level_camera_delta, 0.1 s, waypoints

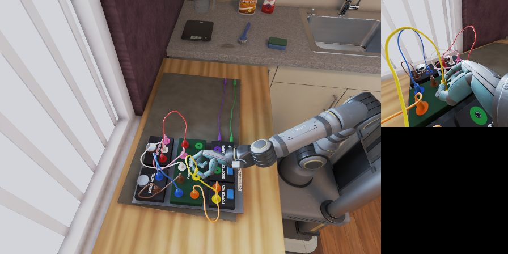R 10 646 317, -65 57 -49, -60 0 80, 2, tips 15 29 90, 16 49 92, 5 37 53. Base. Camera 1623, 0 79 61, 100 1 0

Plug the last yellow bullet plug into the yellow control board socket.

R499513500505500497499t500505498i501495497m500500500 B500500500
